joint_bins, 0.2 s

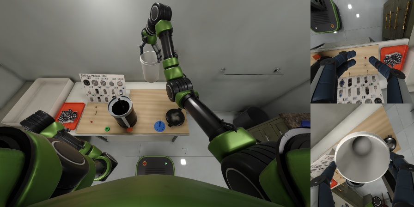R joints -18 64 68 25 -100 149, 720 33 1353, 0 -2 -100, -49 -87 2, 122, tips 0 -70 146, 12 69 147, -12 69 147. L joints 55 2 134 -14 -94 -162, 292 561 1141, 5 5 -100, 21 98 6, 30, tips 0 24 145, 12 -23 146, -12 -23 147. Torso joints 771. Base. Head 0 58. Camera 104 2 1762, 53 0 -85, 0 -100 0

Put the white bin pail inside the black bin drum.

112 119 150 130 116 132 216 128 128 128 128 128 128 128 128 128 128 128 128 128 128 128 61 128 128 128 128 128 128 128 128 128 128 128 128 128 128 128
